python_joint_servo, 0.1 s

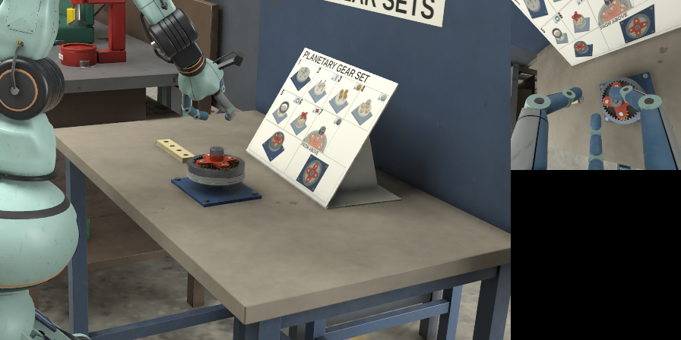R joints 35 -7 142 76 46 45, 352 -60 187, 59 36 -73, -52 -52 -68, 47, tips 0 -32 146, 27 16 147, -27 16 146. Torso joints 226. Base. Camera -443 -1565 619, 49 82 -32, 87 -50 5
arm.servo_j([0.606, -0.127, 2.478, 1.326, 0.798, 0.777])
arm.gripper.move(0.047)
arm.move_thumb(0.000, -0.032, 0.146)
arm.move_index(0.027, 0.016, 0.147)
arm.move_middle(-0.027, 0.016, 0.146)
torso.move(0.226)
base.move(0.000, 0.000, 0.000)

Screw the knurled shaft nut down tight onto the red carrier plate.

arm.servo_j([0.626, -0.124, 2.496, 1.379, 0.828, 0.711])
arm.move_index(0.027, 0.015, 0.146)
arm.move_middle(-0.027, 0.017, 0.147)
